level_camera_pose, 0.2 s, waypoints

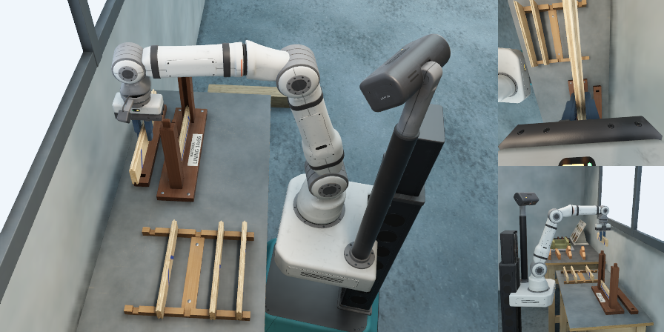R -252 866 834, 0 100 0, -100 0 5, 13. Base. Camera 1242, 1 76 65, 100 -1 0
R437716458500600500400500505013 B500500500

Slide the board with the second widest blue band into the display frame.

R440716475500600500400500505001
